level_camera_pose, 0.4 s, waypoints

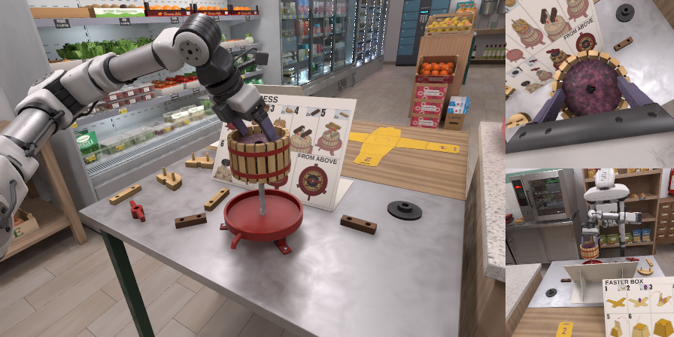R -4 204 592, 39 87 30, 61 0 -79, 97. Camera 449, -3 43 90, 100 7 0
R499551398539587530561500421097

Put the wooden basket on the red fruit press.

R499572398539587530561500421110
